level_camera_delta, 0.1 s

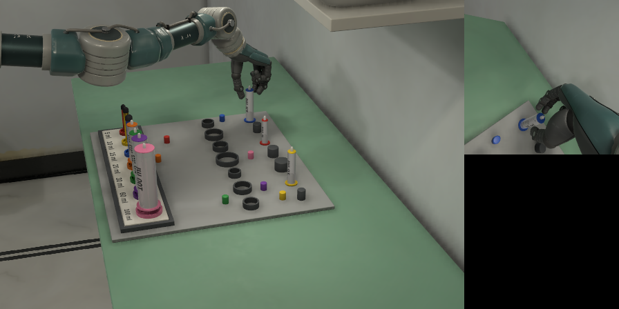R 27 718 1718, 1 100 0, 78 -1 63, 32, tips 15 24 125, 24 70 126, 7 71 125, -10 40 66, -21 39 60. Camera 805, -1 46 89, 100 2 0

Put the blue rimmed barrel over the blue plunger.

R500500500500500500495t500503500i500495500m500497500r500500500l500500500
